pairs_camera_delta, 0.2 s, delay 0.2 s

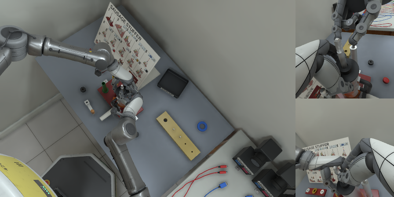R -103 -35 1115, -49 -49 72, 83 -51 22, 7, tips 16 34 135, 17 66 136, 7 47 80, -11 43 71. L -122 -29 1210, -13 67 73, -98 -20 0, 56, tips 13 -14 134, 28 -85 135, 7 -86 135, -11 -47 60. Base. Camera 1340, 7 -31 -95

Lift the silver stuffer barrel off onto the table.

R: position x=+2 y=-1 z=+2 rotation rx=-0.2 ry=-1.1 rz=-4.0 grip=+1 thumb thumb_x=+0 thumb_y=+0 thumb_z=+0 index index_x=+0 index_y=+0 index_z=+0 middle middle_x=+0 middle_y=+0 middle_z=+0 ring ring_x=+0 ring_y=+0 ring_z=+0 | L: position x=-3 y=+4 z=+9 rotation rx=-0.1 ry=-0.2 rz=+0.2 grip=-14 thumb thumb_x=+6 thumb_y=-51 thumb_z=-17 index index_x=-5 index_y=+27 index_z=-7 middle middle_x=-1 middle_y=+26 middle_z=-8 ring ring_x=+0 ring_y=+1 ring_z=+1
